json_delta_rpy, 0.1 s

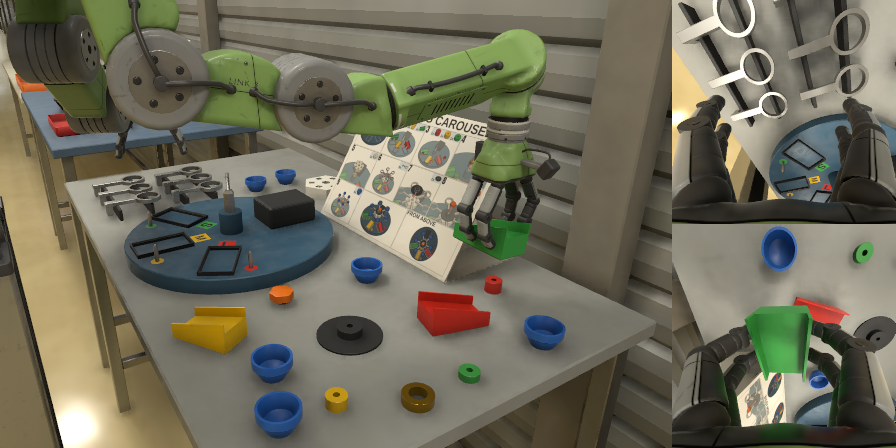R 583 -284 147, 0 0 -100, -100 -2 0, 50, tips 18 -34 146, 18 31 146, -18 32 146, -18 -34 146. L 262 524 144, 0 -1 -100, 94 -34 1, 126, tips 18 74 147, 18 -74 147, -18 -74 147, -18 74 147. Base. Camera -40 -819 489, 48 79 -39, 85 -53 0

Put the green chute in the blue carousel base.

{"right": {"position": {"x": 0.5, "y": 0.2, "z": -0.3}, "grip": 0.28}, "left": {"position": {"x": 0.6, "y": 0.2, "z": -0.3}}, "base": {"forward": -21.4, "left": 11.8, "turn_left": 0.0}}
